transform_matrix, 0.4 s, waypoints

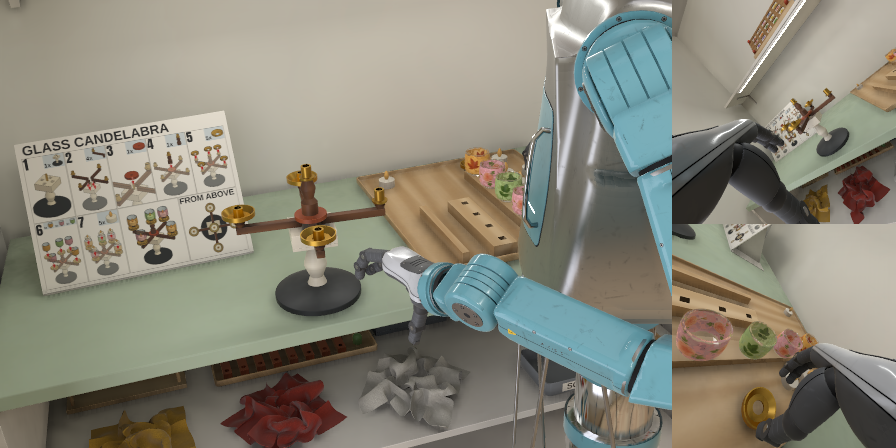R 77 -602 68, 0 0 -100, 92 -40 0, 67, tips 15 6 125, 23 88 125, 6 87 125. L 325 113 173, 39 -37 -84, -62 57 -54, 96, tips 15 12 123, 21 -106 124, 4 -106 125. Base. Camera 171 1050 763, 21 -87 -44, -98 -19 -8
right matrix: 0.402 0.916 -0.001 0.077 0.916 -0.402 0.002 -0.602 0.001 -0.002 -1.000 0.068; gripper: 0.067; thumb: 0.015 0.006 0.125; index: 0.023 0.088 0.125; middle: 0.006 0.087 0.125
left matrix: -0.683 -0.616 0.392 0.325 -0.730 0.574 -0.369 0.113 0.002 -0.539 -0.842 0.173; gripper: 0.096; thumb: 0.015 0.012 0.123; index: 0.021 -0.106 0.124; middle: 0.004 -0.106 0.125
base: 0.000 0.000 0.000

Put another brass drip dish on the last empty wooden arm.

right matrix: 0.393 0.920 -0.003 0.076 0.920 -0.393 0.001 -0.603 0.000 -0.004 -1.000 0.025; thumb: 0.015 0.007 0.125; index: 0.024 0.086 0.125; middle: 0.006 0.086 0.125
left matrix: -0.683 -0.616 0.393 0.325 -0.730 0.574 -0.369 0.113 0.002 -0.539 -0.842 0.173
